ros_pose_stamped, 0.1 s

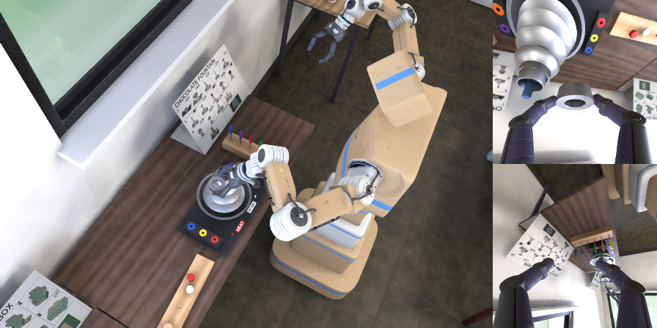R 400 -300 376, 32 55 -77, -86 50 0, 65, tips 0 -41 146, 0 40 147. L 454 422 344, 56 17 -81, -30 95 0, 52, tips 0 35 146, 0 -34 146. Base. Camera 103 993 1647, 20 -46 -87, -88 -48 5
right_pose: {position: {x: 0.4001, y: -0.3004, z: 0.3755}, orientation: {x: -0.469, y: 0.815, z: 0.171, w: 0.293}}
right_gripper: {position: 0.0652}
right_thumb: {thumb_x: 0.0000, thumb_y: -0.0413, thumb_z: 0.1460}
right_index: {index_x: 0.0000, index_y: 0.0405, index_z: 0.1465}
left_pose: {position: {x: 0.4535, y: 0.4215, z: 0.3445}, orientation: {x: -0.143, y: 0.940, z: 0.046, w: 0.306}}
left_gripper: {position: 0.0518}
left_thumb: {thumb_x: 0.0000, thumb_y: 0.0345, thumb_z: 0.1457}
left_index: {index_x: 0.0000, index_y: -0.0339, index_z: 0.1464}
base: {forward: 0.0000, left: 0.0000, turn_left: 0.000}

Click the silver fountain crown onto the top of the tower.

right_pose: {position: {x: 0.4001, y: -0.3008, z: 0.3758}, orientation: {x: -0.469, y: 0.815, z: 0.171, w: 0.294}}
right_gripper: {position: 0.0657}
right_thumb: {thumb_x: 0.0000, thumb_y: -0.0415, thumb_z: 0.1461}
right_index: {index_x: 0.0000, index_y: 0.0409, index_z: 0.1465}
left_pose: {position: {x: 0.4627, y: 0.3786, z: 0.3658}, orientation: {x: -0.127, y: 0.942, z: 0.041, w: 0.307}}
left_gripper: {position: 0.0371}
left_thumb: {thumb_x: 0.0000, thumb_y: 0.0293, thumb_z: 0.1449}
left_index: {index_x: 0.0000, index_y: -0.0263, index_z: 0.1454}
base: {forward: 0.0000, left: -0.0001, turn_left: 0.000}
